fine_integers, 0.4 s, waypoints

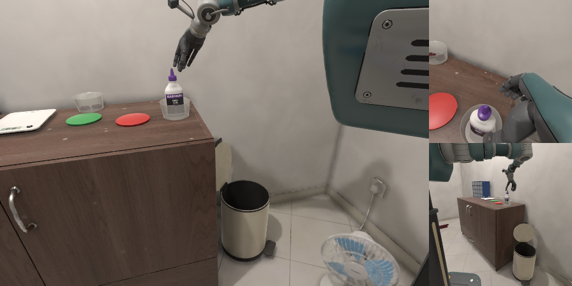R 642 -408 986, 28 29 -92, 72 -70 0, 78, tips 15 0 124, 21 94 125, 4 93 125, -12 94 122, -28 93 108. Camera 84 288 1119, 46 -77 -45, -86 -50 -2
64150,-40845,98607,-26960,-11425,-5607,7805,1509,49,12416,2103,9371,12543,404,9337,12536,-1243,9443,12170,-2785,9272,10762

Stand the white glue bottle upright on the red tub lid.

65275,-39126,90832,-26958,-11432,-5558,5399,1511,1249,12421,2100,8087,12547,407,8064,12541,-1241,8012,12172,-2733,8158,10916
